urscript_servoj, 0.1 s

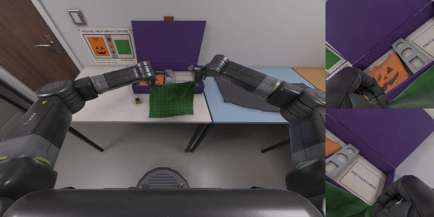R joints 79 43 -81 90 45 -62 56, 618 -214 989, 13 0 -99, 99 -1 13, 0, tips 20 49 120, 21 59 126, 4 52 123, -13 51 121, -28 53 109. L joints 79 22 -86 82 38 -67 69, 620 60 965, 14 -1 -99, -99 0 -14, 0, tips 16 -48 120, 22 -57 125, 5 -55 124, -12 -53 122, -28 -55 109. Torso joints 339. Base. Head 0 52. Camera 75 -1 1423, 60 0 -80, 0 -100 0
servoj([1.3704, 0.7512, -1.4110, 1.5708, 0.7932, -1.0753, 0.9701]) # right
rq_move(255) # right
set_thumb([0.020, 0.049, 0.120]) # right
set_index([0.021, 0.059, 0.126]) # right
set_middle([0.004, 0.052, 0.123]) # right
set_ring([-0.013, 0.051, 0.121]) # right
set_little([-0.028, 0.053, 0.109]) # right
servoj([1.3805, 0.3897, -1.5018, 1.4398, 0.6638, -1.1756, 1.2073]) # left
rq_move(255) # left
set_thumb([0.016, -0.048, 0.120]) # left
set_index([0.022, -0.057, 0.125]) # left
set_middle([0.005, -0.055, 0.124]) # left
set_ring([-0.012, -0.053, 0.122]) # left
set_little([-0.028, -0.055, 0.109]) # left
set_torso([0.339])
set_base([0.000, 0.000, 0.0000])
set_head([-0.0013, 0.9059])

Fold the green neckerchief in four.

servoj([1.3749, 0.7134, -1.4417, 1.4821, 0.8121, -1.0255, 0.9457]) # right
set_thumb([0.022, 0.079, 0.100]) # right
set_index([0.020, 0.033, 0.114]) # right
set_middle([0.005, 0.045, 0.120]) # right
set_ring([-0.013, 0.050, 0.121]) # right
servoj([1.3667, 0.3536, -1.5039, 1.3438, 0.6736, -1.1261, 1.1698]) # left
set_thumb([0.021, -0.078, 0.100]) # left
set_index([0.019, -0.035, 0.114]) # left
set_middle([0.005, -0.045, 0.119]) # left
set_ring([-0.012, -0.054, 0.122]) # left
set_little([-0.027, -0.054, 0.109]) # left
set_torso([0.340])
set_head([0.0006, 0.9061])
